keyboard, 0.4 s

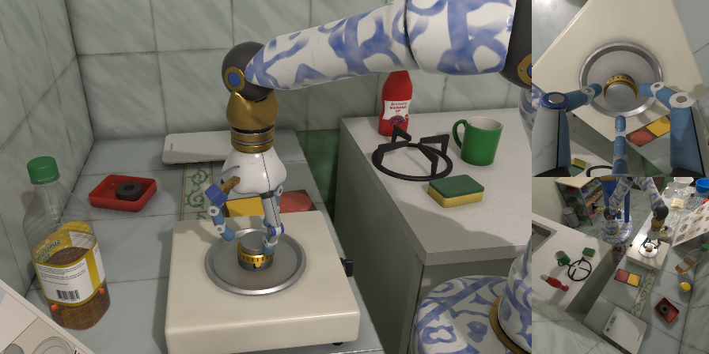R -23 440 598, 0 100 0, -48 0 88, 61, tips 0 -38 146, 34 19 147, -33 19 146. Camera 552, -1 50 87, 100 1 0

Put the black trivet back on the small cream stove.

> d36 r27 w38 i3 e6 j7 x28 thumb 0 15 0 index -14 -8 0 middle 13 -8 0
